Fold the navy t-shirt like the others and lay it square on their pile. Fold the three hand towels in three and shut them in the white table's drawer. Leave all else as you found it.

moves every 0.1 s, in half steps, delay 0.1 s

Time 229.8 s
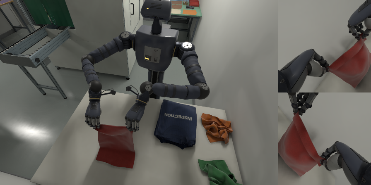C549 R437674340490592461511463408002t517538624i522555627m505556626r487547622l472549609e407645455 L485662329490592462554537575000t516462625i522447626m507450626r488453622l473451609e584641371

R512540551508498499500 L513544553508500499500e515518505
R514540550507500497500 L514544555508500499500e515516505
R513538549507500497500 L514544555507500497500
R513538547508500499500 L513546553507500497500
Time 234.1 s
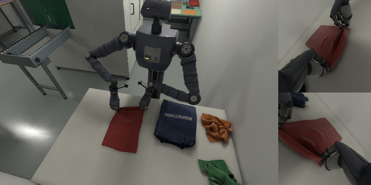C549 R455730407500600499510499400002t517538625i522554627m505555625r487547622l472549609e401661491 L506730408500600500556500583000t516462625i522448626m507450626r488453622l473451609e591681390

R500512504493500499500
hold
hold
hold
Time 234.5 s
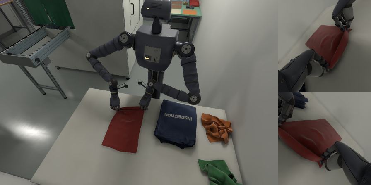C549 R455732408501600494510494401002t517538625i522554627m505555625r487547622l472549609e401662493 L506730408500600500556500583000t516462625i522448626m507450626r488453622l473451609e591681390

hold
Rt502530486i497481492m500492496r500503500l499502501
Rt500511495i498498498m499503499r500511501l498510501
Rt498489500i499514499m499515500r500520501l499522501
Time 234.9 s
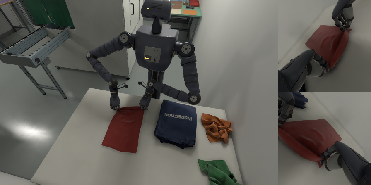C549 R455732408501600494510494401002t518537625i524554627m505556625r487549622l472551610e401662493 L506730408500600500556500583000t516462625i522448626m507450626r488453622l473451609e591681390

Rt497481501i499517500r500520500l501523500
Rt498479500i499517498m500516500r501513499l501513499
Rt499489500i498515499m500512500r500509499l502507499
Rt500497499i498512498m500509499r500506500l501504499
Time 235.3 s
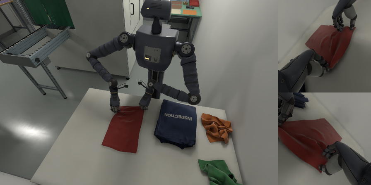C549 R455732408501600495510495401037t514519625i521571625m504573625r488570622l472573610e401662493 L506730408500600500556500583000t516462625i522448626m507450626r488453622l473451609e591681390

Rm500505500r500504500
hold
Rt501506500i501500501r500499500l500499500
Rt501513498i501494501m500497500r500499500l500499500
